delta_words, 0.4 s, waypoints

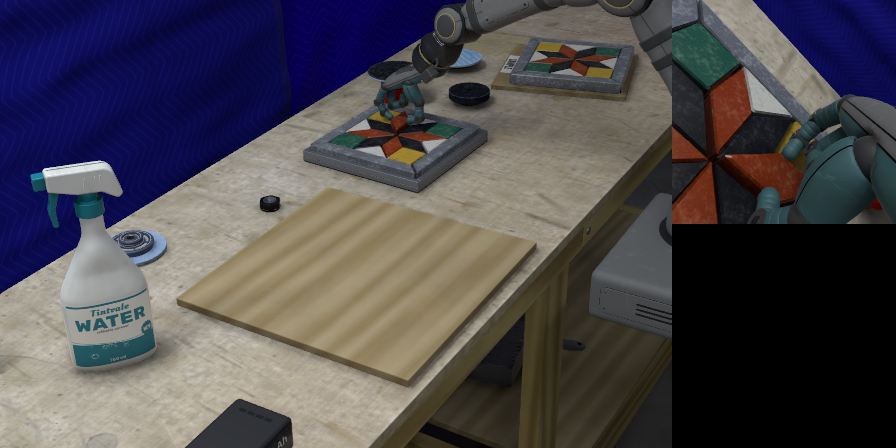R 79 768 1721, -1 100 -3, -82 1 58, 17, tips 14 18 91, 14 58 92, 5 38 53. Base. Camera 802, -2 49 87, 100 4 0

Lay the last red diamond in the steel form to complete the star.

R down 4 tipaway 0 close 15t500506497i501493497m500500500 B500500500
